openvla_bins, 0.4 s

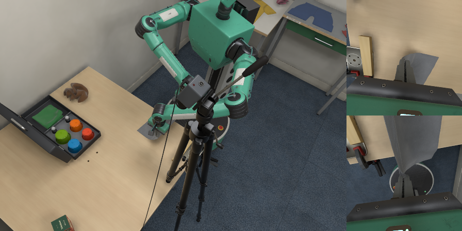R 56 -57 1625, -11 57 82, -82 -52 25, 2. L -88 105 1490, -11 57 81, -82 -52 26, 2. Base. Camera 1418, 11 -58 -81

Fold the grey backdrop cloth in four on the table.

138 139 131 128 128 128 0 138 139 131 128 128 128 1 128 128 128
